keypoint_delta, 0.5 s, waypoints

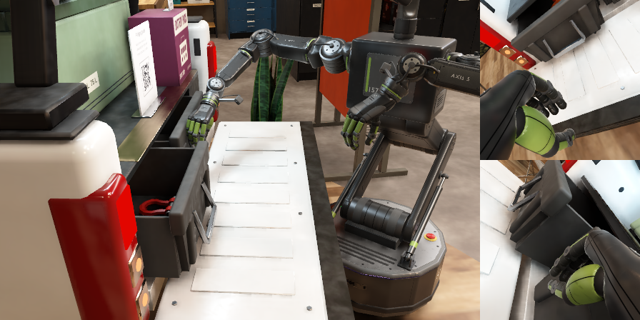R -153 594 1314, -20 94 -29, -24 -33 -91, 3, tips 15 38 125, 21 56 125, 4 56 125, -13 56 121, -23 58 109. L 304 456 992, 0 100 0, 99 0 12, 30, tips 15 -24 124, 21 -69 125, 4 -68 125, -13 -70 122, -28 -72 109. Camera 721, -1 45 89, 100 3 0

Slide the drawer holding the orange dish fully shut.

R463501507500501502493497496t500500500i500500500m500500500r500500500l493497500 L500500500505500500496500499t500500500m500500500l499500500
